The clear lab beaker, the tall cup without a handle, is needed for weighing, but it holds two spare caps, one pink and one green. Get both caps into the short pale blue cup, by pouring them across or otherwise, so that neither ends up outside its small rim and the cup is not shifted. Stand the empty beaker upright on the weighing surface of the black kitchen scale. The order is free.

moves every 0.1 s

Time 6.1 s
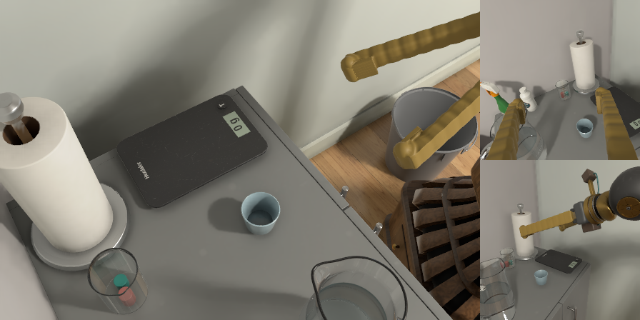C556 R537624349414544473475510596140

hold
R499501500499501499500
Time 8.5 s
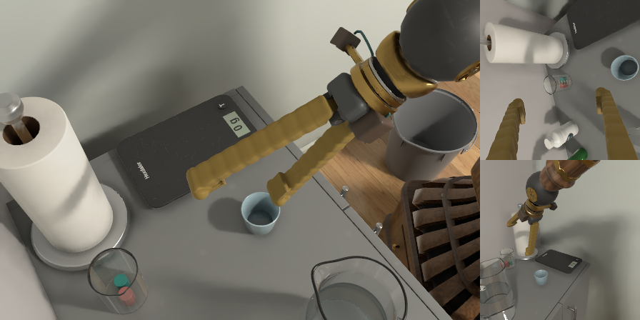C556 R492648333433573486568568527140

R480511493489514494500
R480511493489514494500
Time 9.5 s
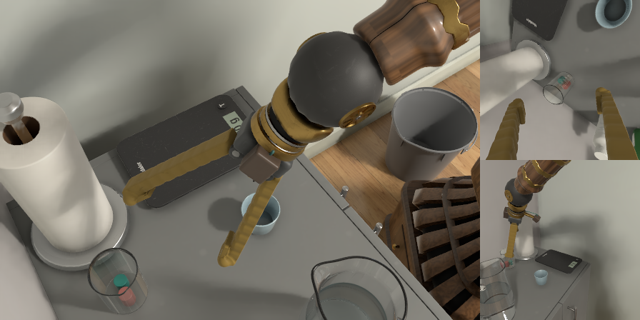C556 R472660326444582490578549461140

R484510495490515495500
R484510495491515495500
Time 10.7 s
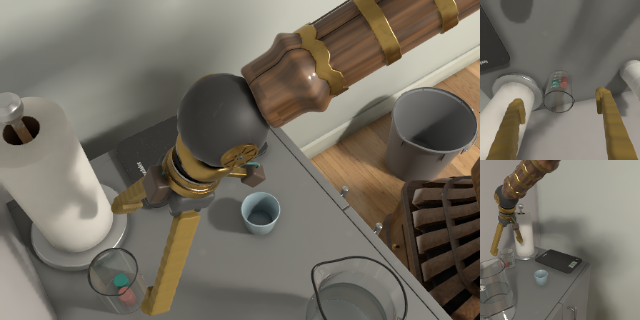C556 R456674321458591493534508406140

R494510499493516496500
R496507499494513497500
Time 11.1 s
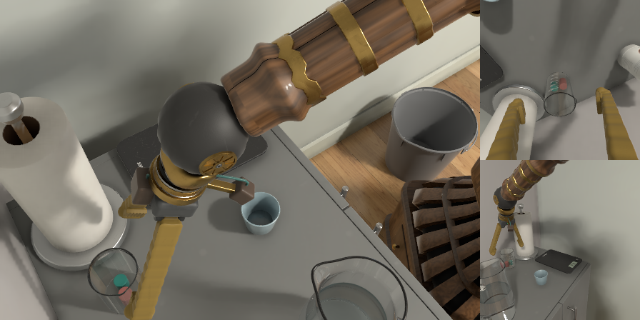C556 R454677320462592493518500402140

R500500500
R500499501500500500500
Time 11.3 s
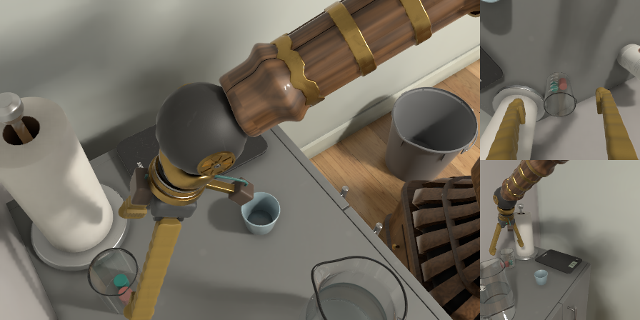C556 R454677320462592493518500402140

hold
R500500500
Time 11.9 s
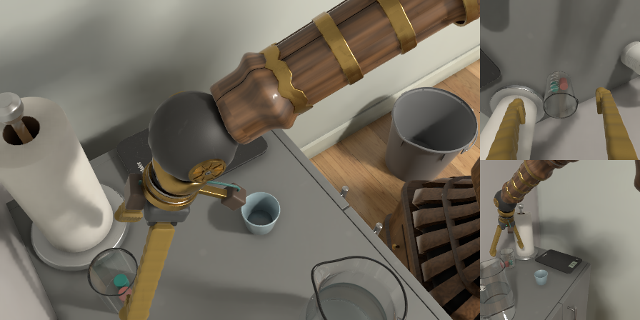C556 R452680320462592493518500402140

R485533499
R486532498500500501460
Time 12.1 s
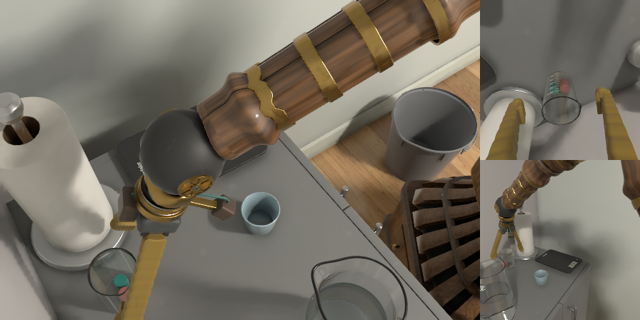C556 R448689320462592493518500402140

R488529498500500501460
R490524499500500501460
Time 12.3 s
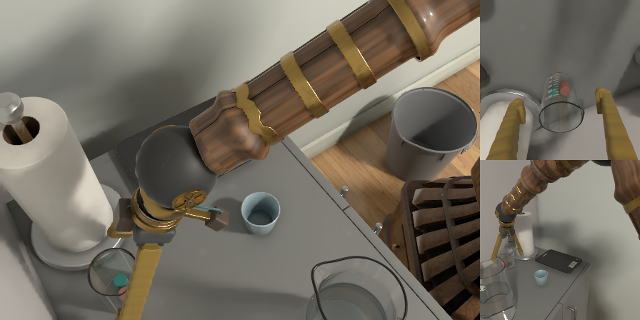C556 R445695320462592493518500402137

R492518499
R495512499500500500460
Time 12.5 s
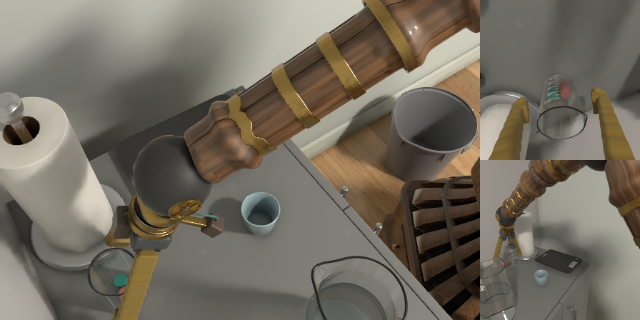C556 R444699319461592493518500402121

R497506500500500500460
R499502500500500500460
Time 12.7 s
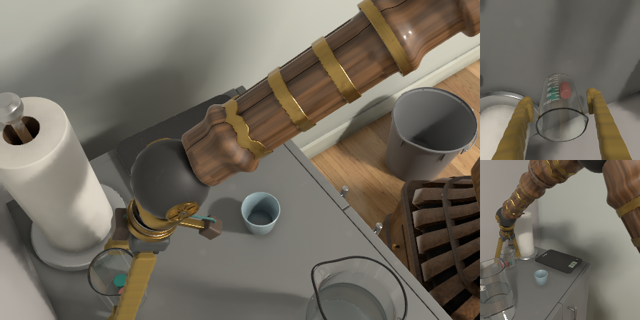C556 R443700319462592493518500402103

R500500500499500500460
R501500500499500500460
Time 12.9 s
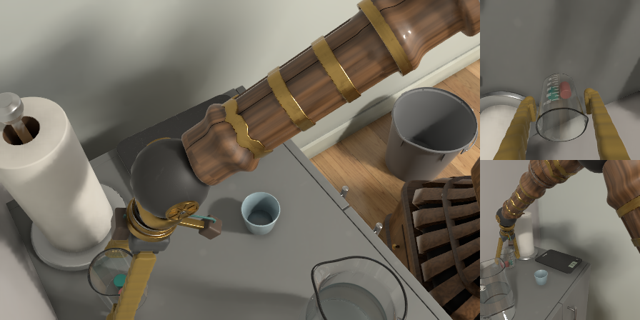C556 R443700319462592493518500402098

R500500500500500500460
R500499500501500500460
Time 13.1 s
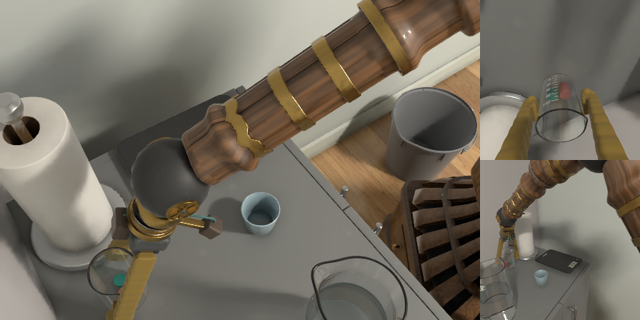C556 R443700319462592493518500402087

R500499500500500500490
R500500500500500500490
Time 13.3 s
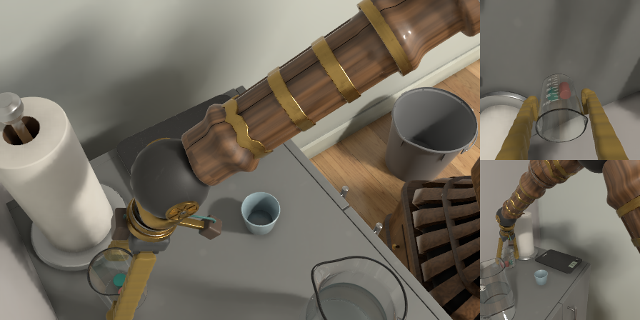C556 R443700319462592493518500402086

R500500501500500500490
hold
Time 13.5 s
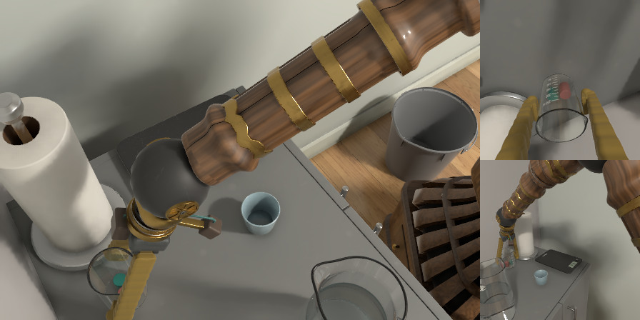C556 R443700319462592493518500402086

hold
R501499500
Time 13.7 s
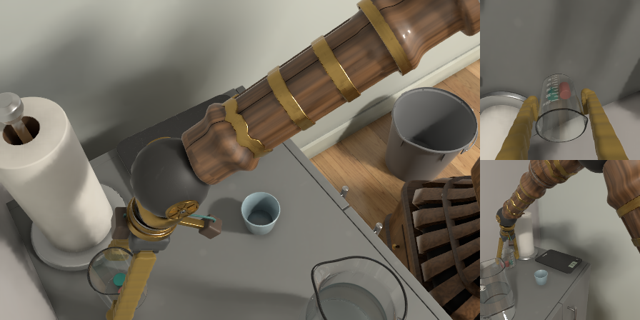C556 R443700319462592493518500402086

R501494500500501500500
R502488500500502500500
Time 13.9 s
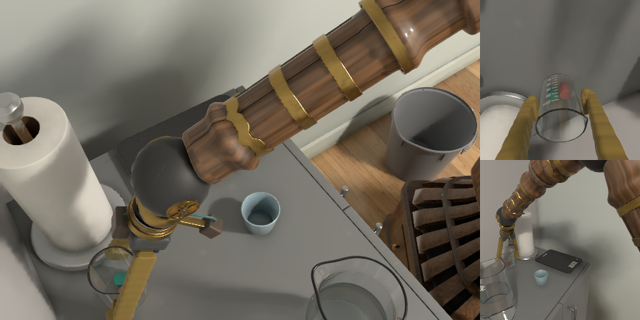C556 R444699319461592493517500401086

R505484501499506497500
R507484501498511495500
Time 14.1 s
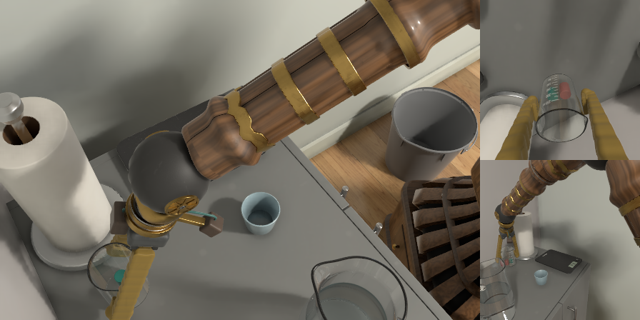C556 R444696320463593494514499401086

R509485502497514493500
R511486502497516492500
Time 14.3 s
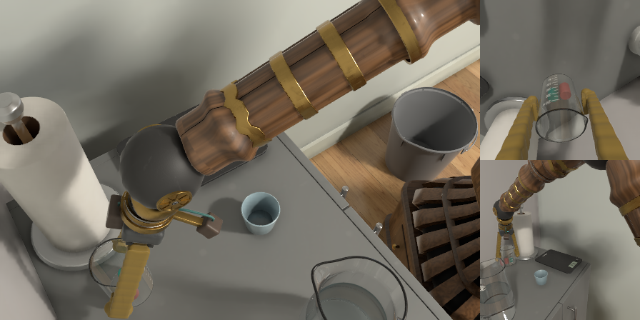C556 R447692320468595496500496400086

R514488502496517492500
R516489502495517492500
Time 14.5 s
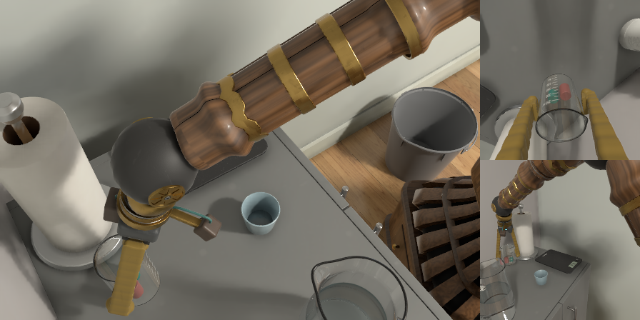C556 R450690320473596497487493401086

R516490503494516492500
R517491503493516492500
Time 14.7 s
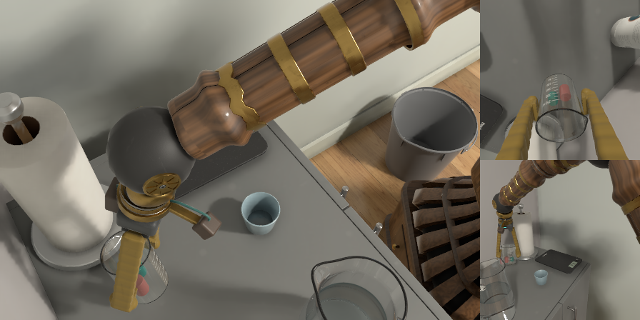C556 R454688321478597496475490404086

R519493503492516492500
R520493503492516492500
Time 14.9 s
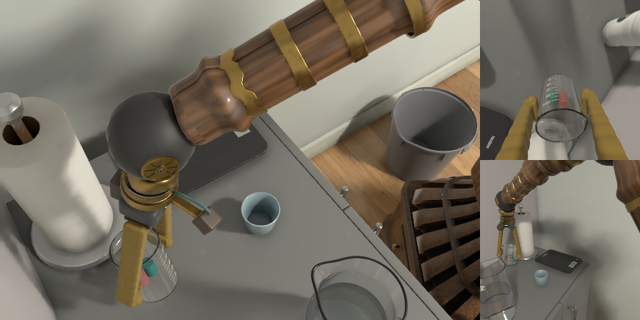C556 R458687322483598492462486408086

R520494503491516492500
R520495503491515493500
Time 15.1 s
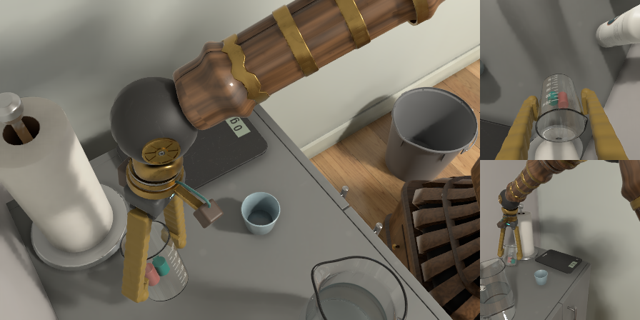C556 R461686322486598489454483413086

R520495503490515493500
R521496503489515493500
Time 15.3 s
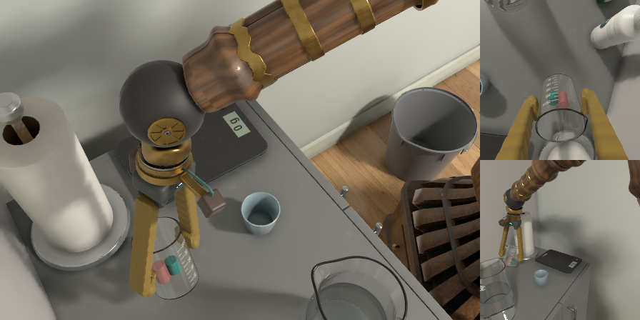C556 R466685323490598481441479422086

R521497503489515494500
R521497504489514495500
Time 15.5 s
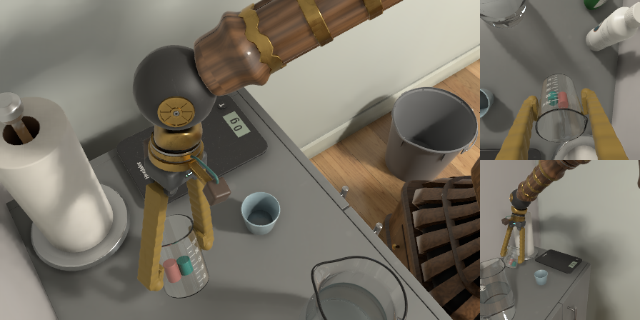C556 R471684324491596475432475431086

R520497503488514495500
R519498502487514496500
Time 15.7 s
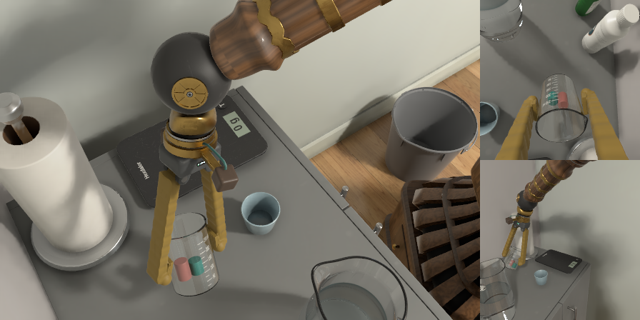C556 R474684324491595469426473439086

R519498503487514497500
R519498503487514497500
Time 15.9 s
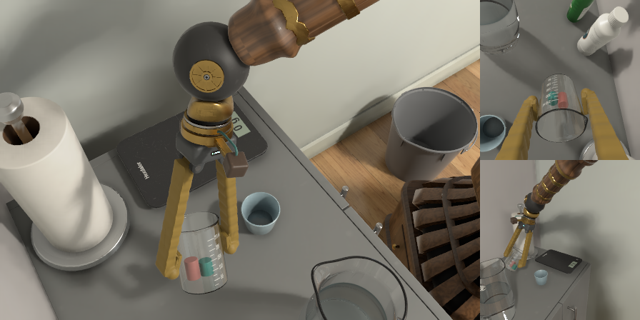C556 R479684325489590459418468453086

R518499503487514498500
R517500502486513499500
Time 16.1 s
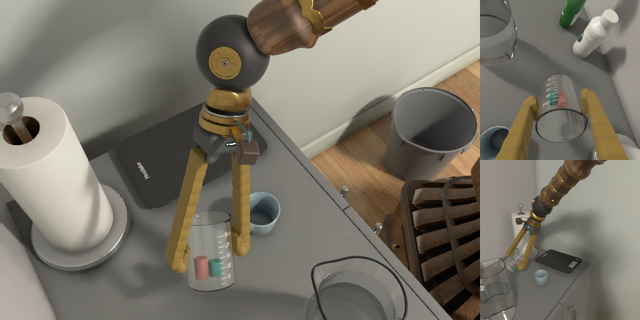C556 R482684325486587453414466462086

R517500502486513499500
R516500502486513500500
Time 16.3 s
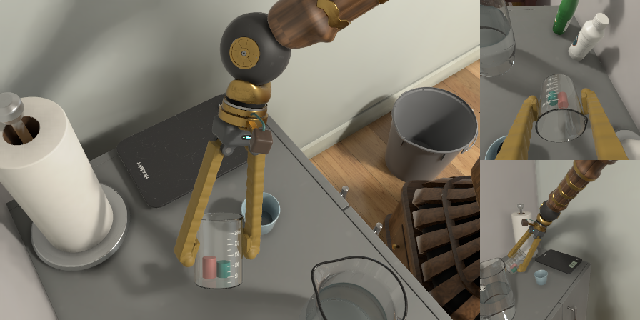C556 R487684326480581444410463478086

R515500502486513501500
R515500503486513501500
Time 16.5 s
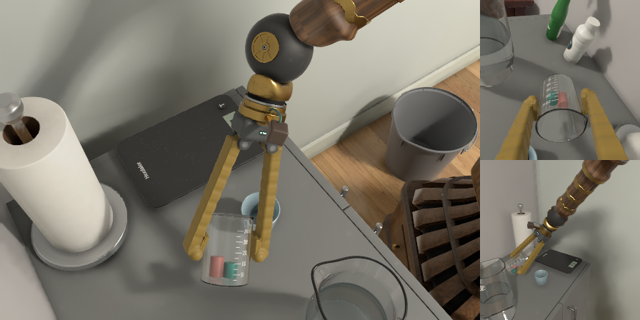C556 R489684326475576439409460487086

R513501502487512502500
R512501502488511502500
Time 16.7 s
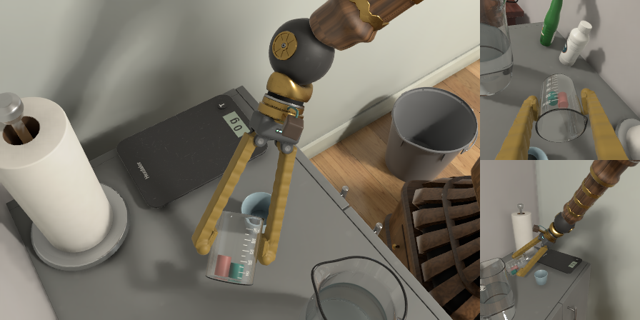C556 R492684327467567434409458503086

R511502502491508502500
R510502502494505501500
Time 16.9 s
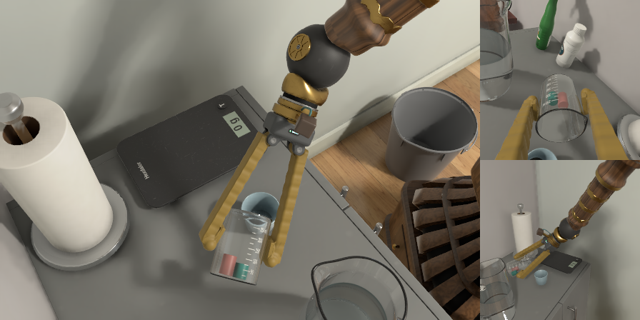C556 R495685327462563432410457510086

hold
hold
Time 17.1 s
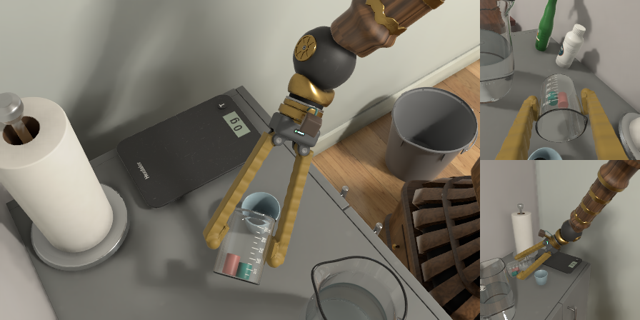C556 R496685327461562432410457512086

hold
hold
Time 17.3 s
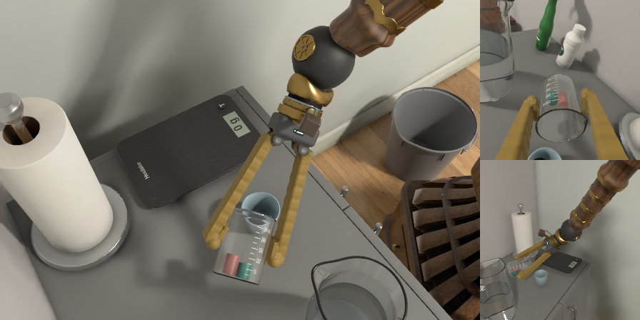C556 R496685327462562432410458512086

R501500501497500501500
R502500503494500502500
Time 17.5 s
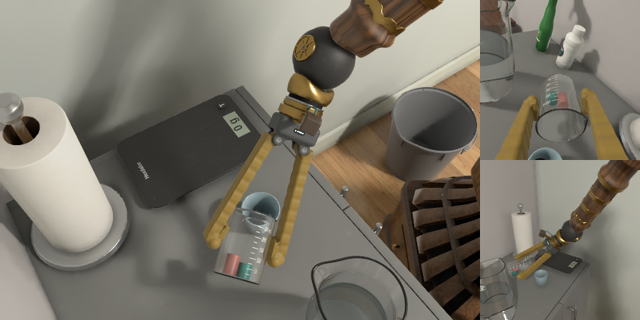C556 R496685328461560430411457513086

R502501505489500504500
R503501507484500505500
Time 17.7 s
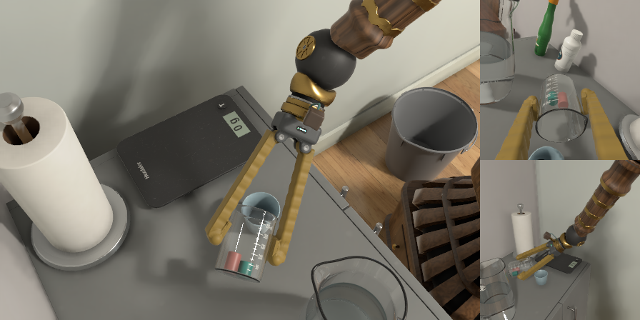C556 R496685329459552425412456517086

R502500509482500505500
R502498510482500505500
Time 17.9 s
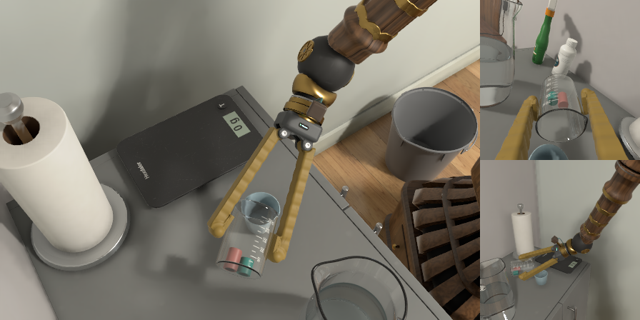C556 R497685330458543420413455522086

R502498509483500505500
R502497507485500505500
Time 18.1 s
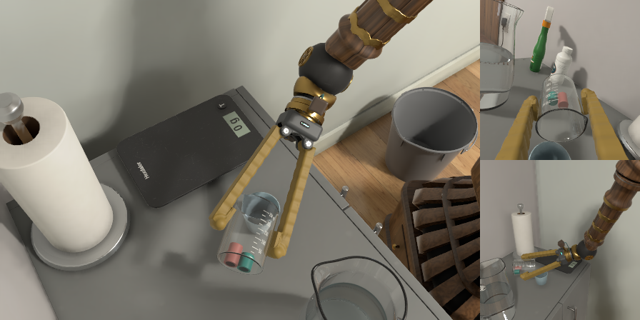C556 R497685333456529415415455529086

R502496506487500504500
R502496505489500503500
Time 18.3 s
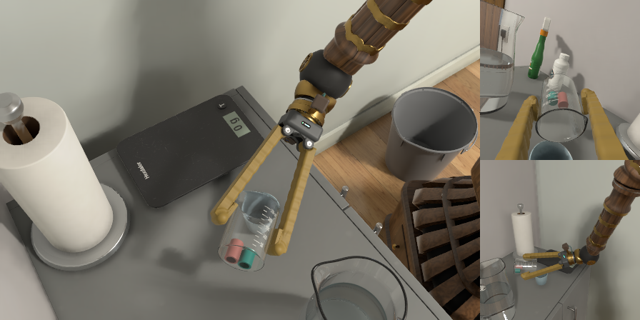C556 R498684334455520413417456533086

R502496504490499503500
R501496504490499503500
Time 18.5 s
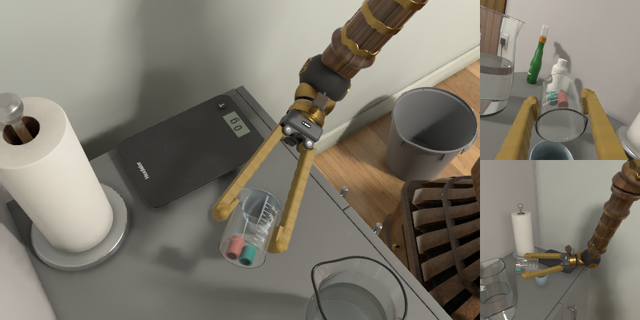C556 R498683335455513412417456535086

R501496504490500503500
R501495504490500503500
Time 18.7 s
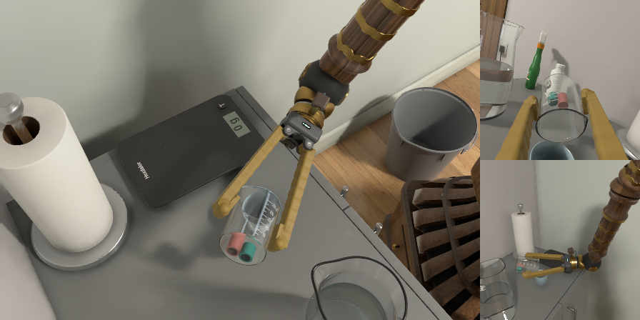C556 R498683336455508411418457538086

R502495504490500503500
R502496505490500503500
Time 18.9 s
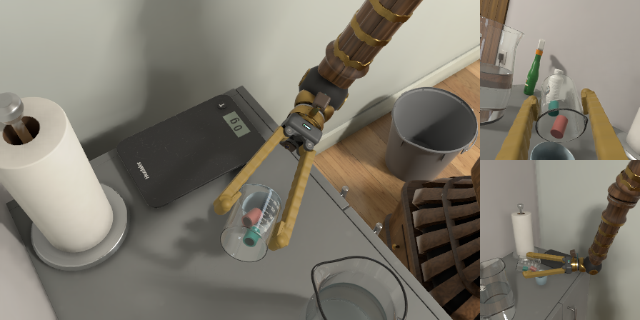C556 R498681337455501411419458541086

R501497505490500504500
R501496504490499504500
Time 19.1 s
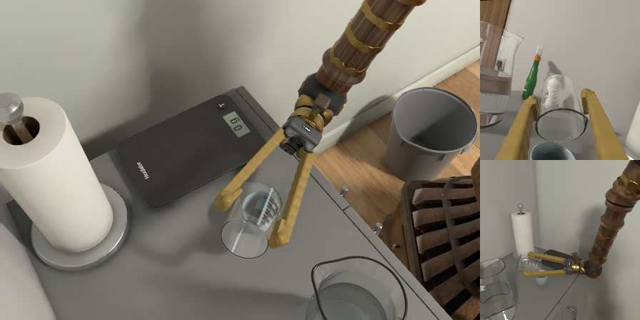C556 R499681338455491411420459545086

R501497504492499502500
R501498503494500501500
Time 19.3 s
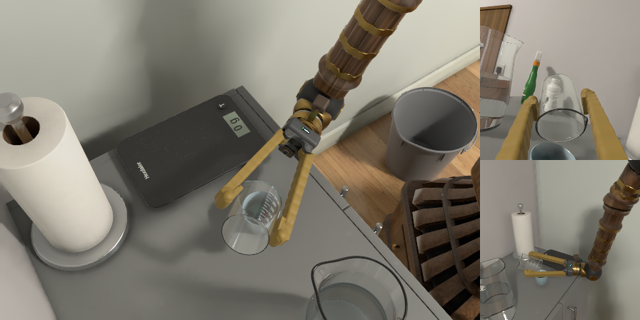C556 R499680339455486412420461546086

R501499501497500501500
hold
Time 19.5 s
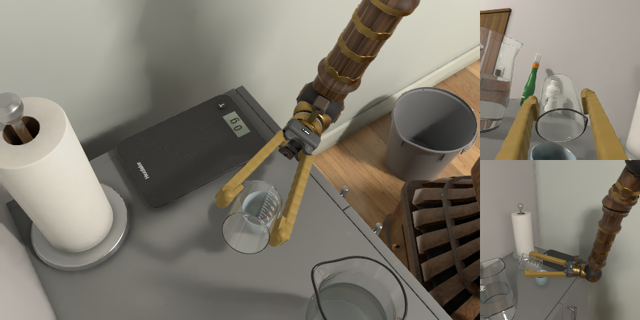C556 R499680339455484412421461547086

hold
R500500500
hold
R499498502501500500500
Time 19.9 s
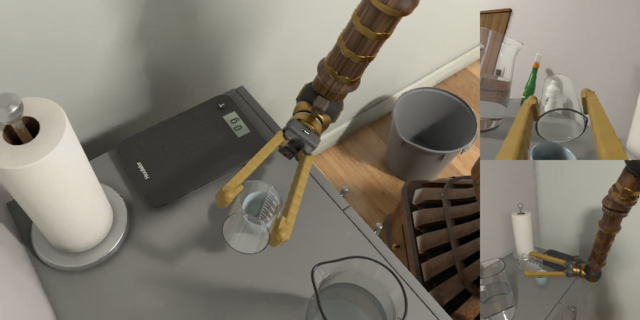C556 R499680339455484412421461547086

R497495505503499501500
R494493509507498502500
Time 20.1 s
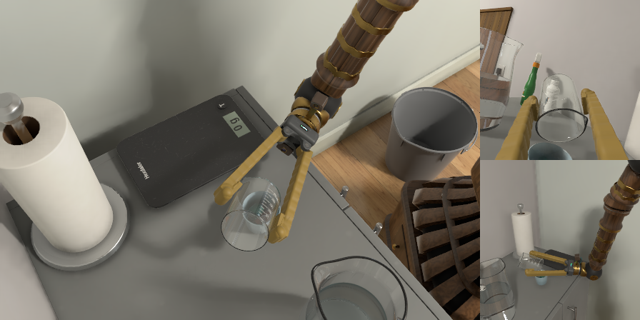C556 R498679340457486411421459545086

R491493512512496504500
R490495514516495505500
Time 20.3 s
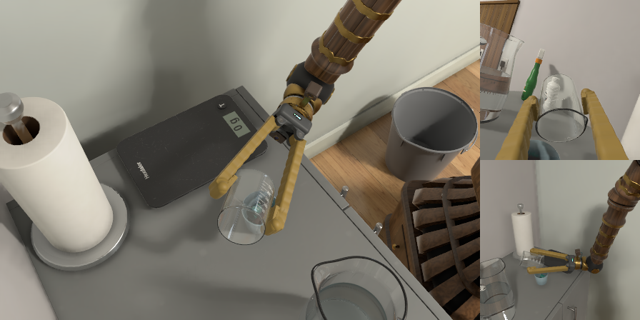C556 R496678343460494408421452538086

R489495516517495505500
R488496517518495505500
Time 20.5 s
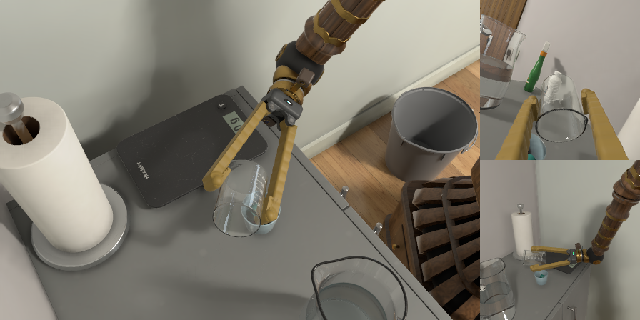C556 R494677346464504407421445528086

R488496519518495505500
R487497520518495505500
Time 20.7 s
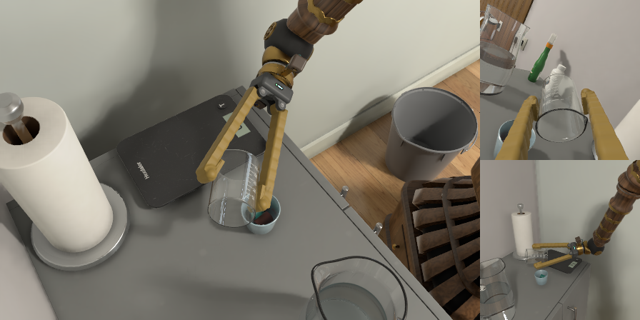C556 R491676351468515406423439517086

R486498520517495506500
R486499521517494506500
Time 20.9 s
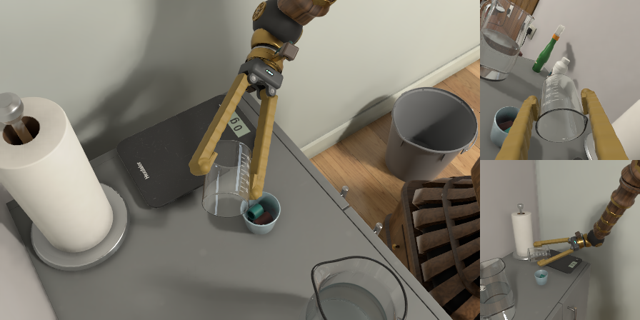C556 R488676355471525408425434505086

R486500521518494505500
R486500521518495505500
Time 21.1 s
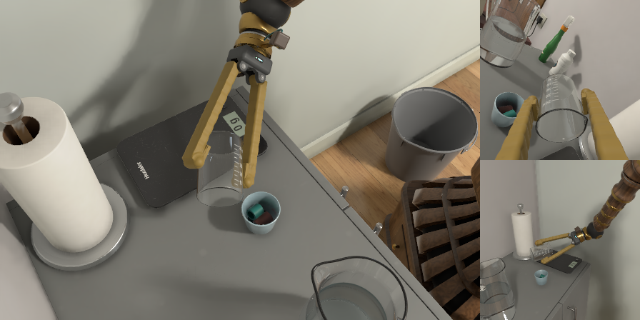C556 R485676360475536410428431493086

R485500521518495506500
R486501521517495506500
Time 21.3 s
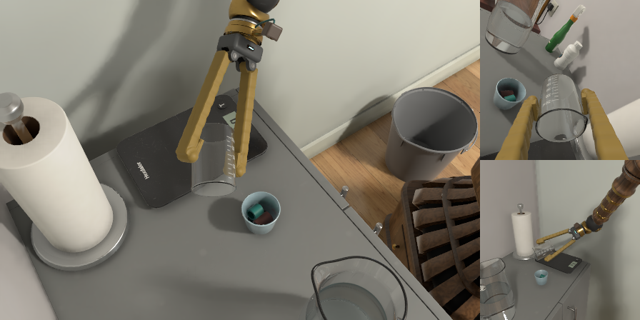C556 R482676364476546414432430481086

R486502520517495506500
R487502520517495506500
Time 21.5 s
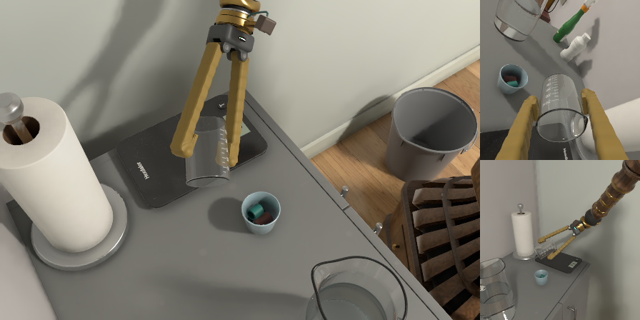C556 R479677369478555420436430470086

R487503520518495505500
R487504519518495505500
